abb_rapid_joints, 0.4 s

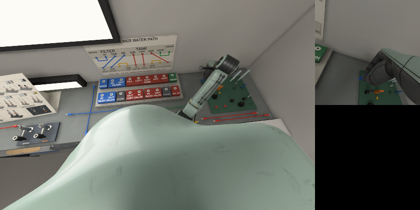R joints 61 29 108 15 -101 -17, 426 -493 1058, 1 -2 -100, 80 -60 2, 0, tips 19 46 149, 22 67 150, 8 53 81, -13 50 72. Torso joints 684. Base. Camera 86 -20 1641, 38 -14 -91, -34 -94 0
MoveAbsJ [61.4,28.9,108.2,14.8,-101.3,-17.4], vmax, fine, tool0;
g_MoveTo 0.0;
Set_thumb [19.4,45.7,148.7];
Set_index [21.8,67.3,150.5];
Set_middle [8.0,52.9,80.9];
Set_ring [-13.5,49.6,71.6];
Set_torso [684.4];
Set_base [0.0,0.0,0.0];

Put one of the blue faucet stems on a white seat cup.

MoveAbsJ [51.7,21.9,120.8,14.5,-106.3,-14.7], vmax, fine, tool0;
Set_thumb [20.4,51.5,147.4];
Set_index [22.6,62.0,148.8];
Set_middle [8.0,52.9,80.8];
Set_ring [-13.5,49.6,71.5];
